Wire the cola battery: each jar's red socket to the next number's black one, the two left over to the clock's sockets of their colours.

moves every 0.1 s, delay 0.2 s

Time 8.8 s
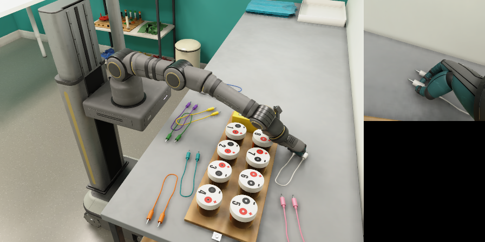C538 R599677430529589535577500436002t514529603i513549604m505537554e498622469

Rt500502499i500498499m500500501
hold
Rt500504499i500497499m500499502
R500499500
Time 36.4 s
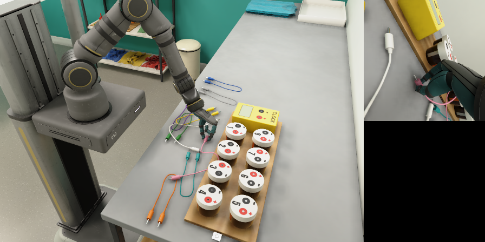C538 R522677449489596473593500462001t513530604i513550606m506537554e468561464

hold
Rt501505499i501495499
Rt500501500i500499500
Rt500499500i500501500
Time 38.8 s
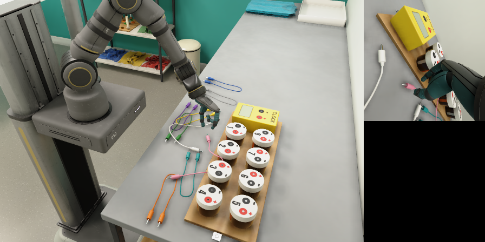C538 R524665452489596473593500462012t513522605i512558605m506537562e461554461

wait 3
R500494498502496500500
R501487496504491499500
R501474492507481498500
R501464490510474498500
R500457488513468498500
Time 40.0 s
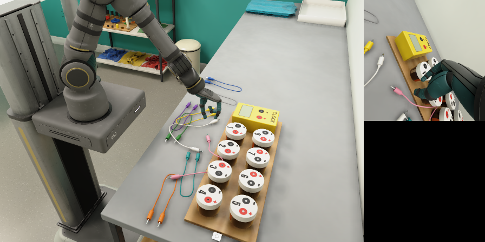C538 R525650449500599486600500498012t513522605i512558605m506537562e449545453

R502490484519474504500e509505474
R503499485520479505500
R504505485520484506500
R503508485520490507500
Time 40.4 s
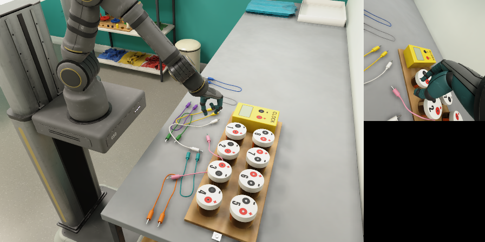C538 R525644445498600504596501528012t513522605i512558605m506537562e445543444

R503509485520496508500
R502510485520503508500
R502512485520509508500
R502516485519513507500
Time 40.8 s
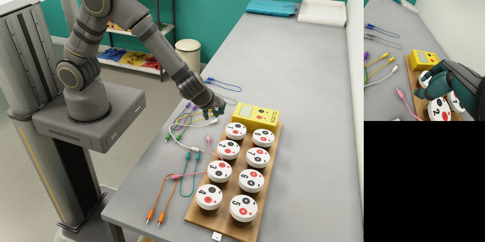C538 R525647442490596524592500539012t513522605i512558605m506537562e452548436

R502521486518517506500
R501525487516519504500
R500527490513519503500
R500524492510515502500
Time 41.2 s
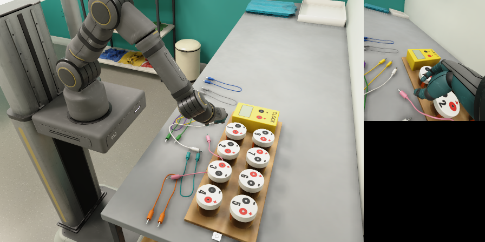C538 R526651438488589545596500526012t513522605i512558605m506537562e458553430

R500516495506510501500
hold
hold
hold
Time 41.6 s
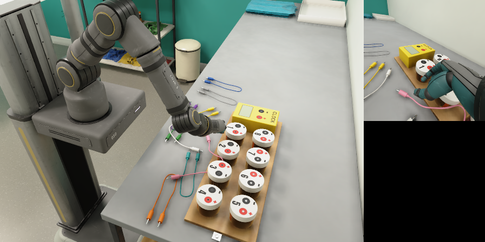C538 R526658436494583555599500511012t513522605i512558605m506537562e461557425

hold
R499505503
R499511506500499500500
R498521512501498500500
R498529517501497500500
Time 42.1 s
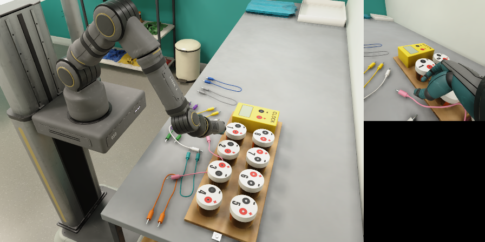C538 R526658436494583556599500510012t513522605i512558605m506537562e462558425

R497534520501496500500
R497535520501496500500
R497532517
R498527513
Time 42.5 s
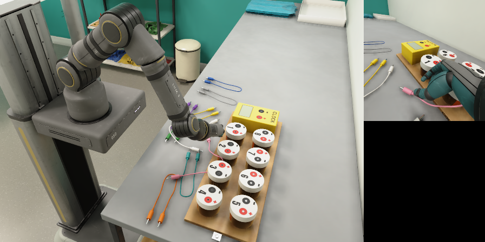C538 R525666440493582556599500513012t513522605i512558605m506537562e465562423

R498522509
R499517507
R499511504
hold
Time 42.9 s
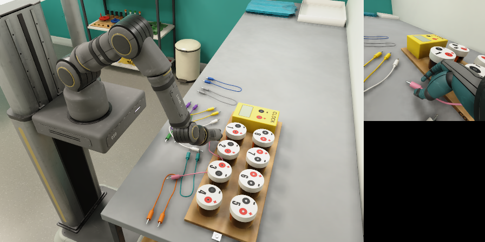C538 R525675445491582557599500515012t513522605i512558605m506537562e470568422

R499504501
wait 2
Rt498503500i500497500
Rt498505500i500495500
hold
Rt498506500i500494500
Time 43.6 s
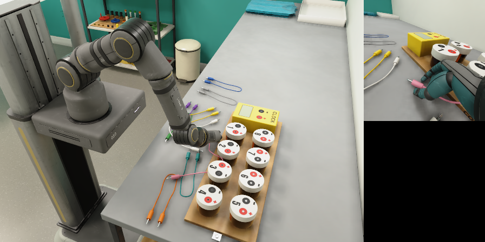C538 R525677446492582557599499515012t514522605i513557605m506537562e471570421

Rt498507500i500494500
Rt498507499i500493499
Rt499508499i501492499
Rt499504499
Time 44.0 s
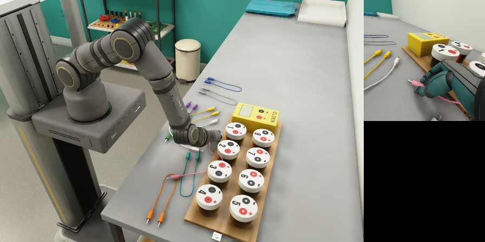C538 R525677446492582557599499515006t514527605i513554606m506537562e471570421

Rt499507498i501492498m500500499
Rt500512495i502487495m500500497
Rt500516494i503483493
Rm500500497
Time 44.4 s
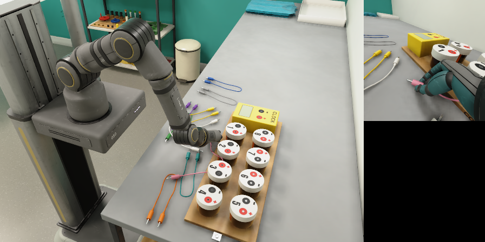C538 R525677446492582557599499515001t514530605i513551606m506537562e471570421

Rm500500497
hold
R499502501m500500497
R499499501500499501500
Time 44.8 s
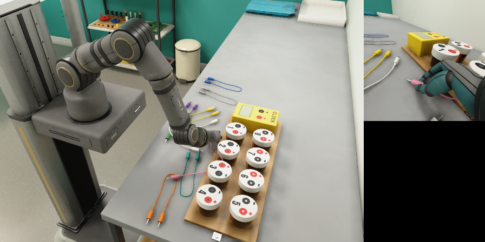C538 R525677446492582557599499515000t515531604i515551606m506537558e471570421

R499495500499498500500
R499488498497496500500m500500498
R499482496495495499500t500513495i500485494m500500498
R500483496496495499500t502509497i499490496m500500498
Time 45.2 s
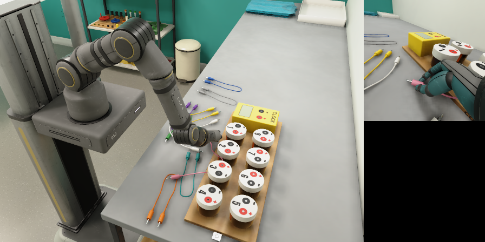C538 R525677446491582556599500516000t514531605i516550606m506537556e471570422

Rt502507498i499492498m500501499
hold
R500498499
hold
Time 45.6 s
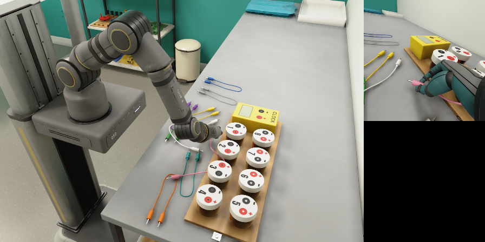C538 R524672445489584552598500521001t514530605i513551606m506537553e469566424

hold
R498488490494493498500
R497477480487486496500
R495468468479478492500
R493465459474475489500
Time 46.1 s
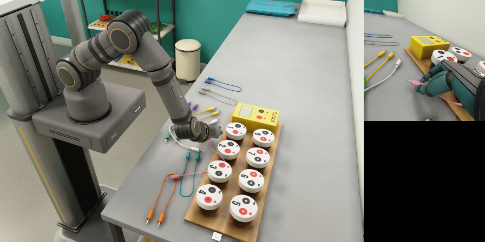C538 R524672445489585552598500522002t514530605i513550606m506538553e469565424

R492464453471475486500t501510497i501490497
R491464449470477484500t501509497i501491497
R490465448470481483500t501511496i502490496
R490466448471485481500t501512496i502488496
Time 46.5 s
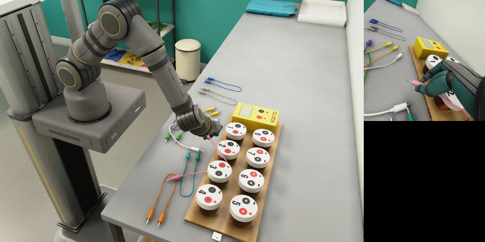C538 R522662434488596527590499544001t514530605i513550606m506538553e463557428

R494470451472490480500t501514495i502487495
R500474454472494479500t501512496i502488496m500500499
R509482460472499479500t501510497i502490497
R518488465472503479500t500508498i501492498
